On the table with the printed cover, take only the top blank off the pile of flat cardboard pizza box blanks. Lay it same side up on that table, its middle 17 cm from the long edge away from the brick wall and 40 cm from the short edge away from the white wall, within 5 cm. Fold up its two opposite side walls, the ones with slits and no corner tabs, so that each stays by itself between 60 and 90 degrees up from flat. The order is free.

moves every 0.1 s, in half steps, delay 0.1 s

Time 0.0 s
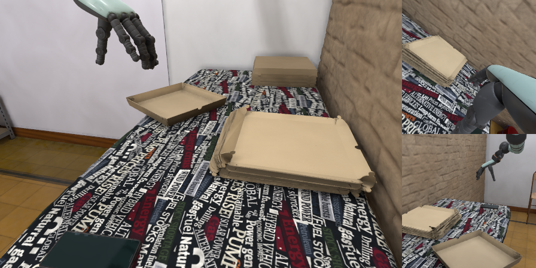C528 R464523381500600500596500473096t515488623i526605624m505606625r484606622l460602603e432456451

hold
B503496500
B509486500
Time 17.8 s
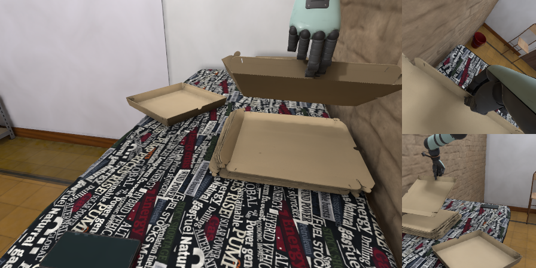C528 R555526369510594532473534410000t514548622i522559623m505559622r488543556l472540551e503449431

R442502517500466500500
R437500518500462500500
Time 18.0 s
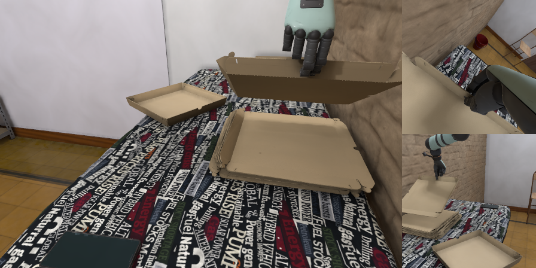C528 R551526371507594533480533408000t514548622i522559623m505559622r488543556l472540551e499453433

R435500519502460499500
R431502520502458499500
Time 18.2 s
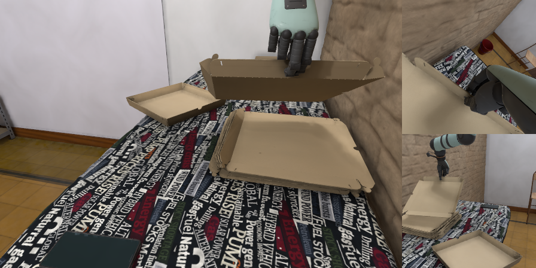C528 R544526372502594533494533406000t514548622i522559623m505559622r488543556l472540551e491458437

R427506521500456500500t505530483
R425508522500456500500
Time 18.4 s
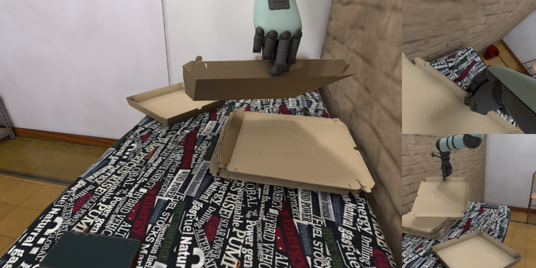C528 R536527375497594533510534406000t514548622i522559623m505559622r488543556l472540551e482462441

R427506521502458499500
R435506521502462499500
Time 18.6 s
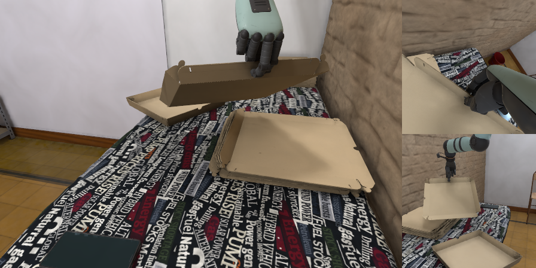C528 R527528377491594532526533409000t514548622i522559623m505559622r488543556l472540551e473465446

R441508519499466498500
R443508519499466498500
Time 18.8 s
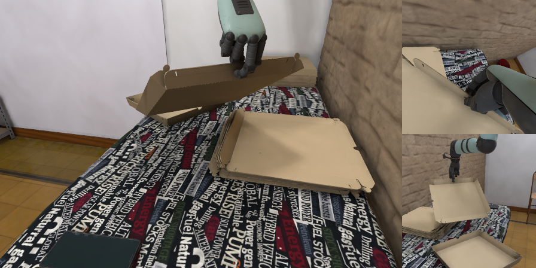C528 R519528379486594530539534414000t514548623i522559623m505559622r488543556l472540551e465467451

R443510519502466499500
R445512518502466499500
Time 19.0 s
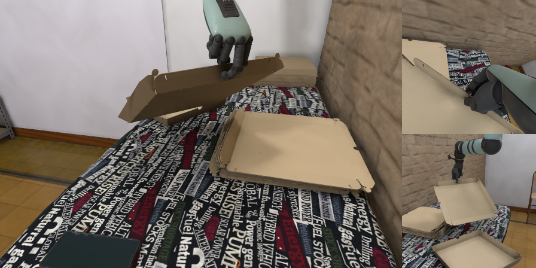C528 R513529381482594528550533420000t514548623i522559623m505559622r488543556l472540551e460467455

R439514520502464499500
R435516521502460499500
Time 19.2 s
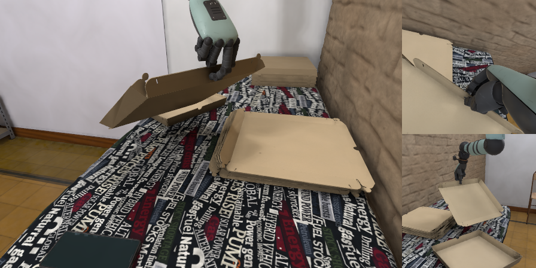C528 R506530383479594525560533428000t514548623i522559623m505559622r488543556l472540551e457468458

R431520522500458500500
R430524523500458500500
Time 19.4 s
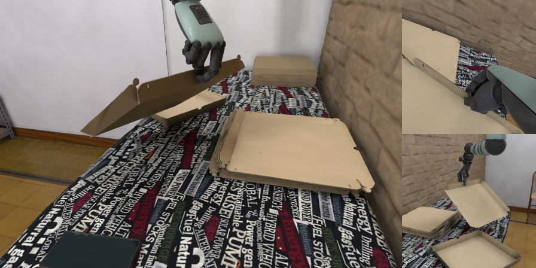C528 R499532385475594522571533438000t514548623i522559623m505559622r488543556l472540551e456468459

R430526525502458499500
R435524519502460501500
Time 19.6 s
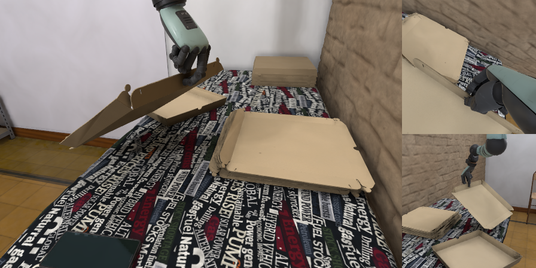C528 R490535387472594517580533450000t514548623i522559623m505559622r488543556l472540551e456468461

R439524518502462501500
R443524519502466501500
